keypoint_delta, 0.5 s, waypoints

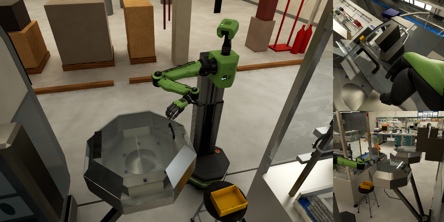R 31 816 1005, -56 74 -37, -46 -65 -60, 37, tips 15 22 124, 21 73 126, 4 74 126, -12 74 121. Camera 2072, 0 61 79, 100 0 0

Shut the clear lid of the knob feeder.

R508477500505510502490475478t500488500i500511500m500510500r500511500
